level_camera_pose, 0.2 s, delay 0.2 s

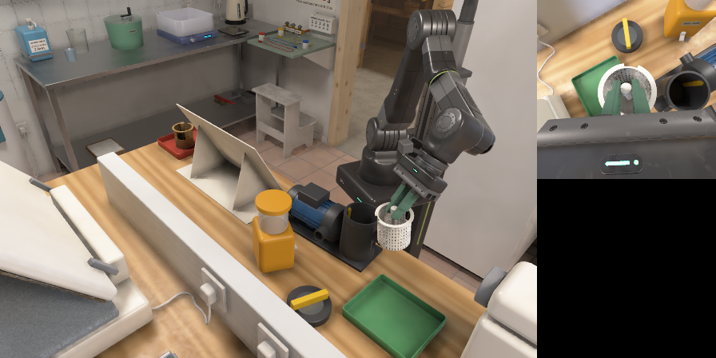R 290 587 717, -47 86 -18, -32 2 95, 15. Base. Camera 854, 0 57 82, 100 0 0
R573647429453586482468502595015 B500500500

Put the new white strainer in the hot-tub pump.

R569647447447584510514497599000
